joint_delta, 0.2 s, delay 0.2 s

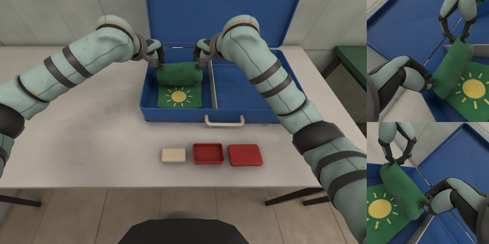R joints 65 28 -27 95 61 -92 57, 640 -50 157, 18 16 -97, 92 34 22, 2, tips 14 34 103, 17 49 105, 4 49 104. L joints 74 46 -47 97 68 -76 66, 638 75 157, 18 -15 -97, -92 33 -22, 1, tips 14 -33 104, 15 -48 106, 3 -47 104. Torso joints 175. Base. Head 0 44. Camera 186 0 497, 55 0 -83, 0 -100 0

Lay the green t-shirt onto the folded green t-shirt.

R472499490521504482525498t501514494i499487495m500495498 L478501488523498482534499t501482493i501516493m501505498 B500500500
